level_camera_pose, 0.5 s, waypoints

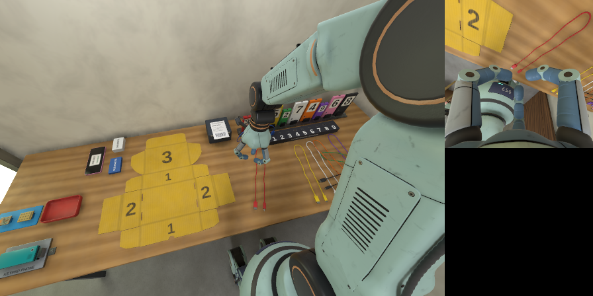R 107 530 332, -3 99 -15, 99 5 15, 26, tips 0 -21 132, 18 10 133, -18 11 133. Base. Camera 1509, 0 82 58, 100 0 0
R527633333497599485599505515026t500500500i500500500m500500500 B500500500

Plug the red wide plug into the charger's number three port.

R520639316498598483585492447026
